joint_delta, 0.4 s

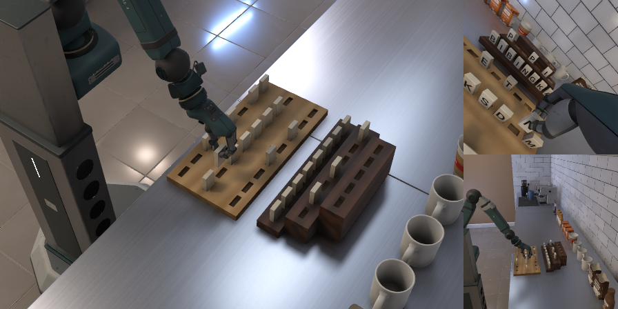R joints 94 21 129 -7 -4, 42 -480 975, -4 0 -100, 0 -100 0, 7, tips 15 37 124, 24 58 125, 7 59 125. Torso joints 685. Base. Camera -718 -1090 2099, 52 39 -76, 58 -81 -2

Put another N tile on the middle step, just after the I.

R498592299607502493t502516494i498492497m499493497 B500500500
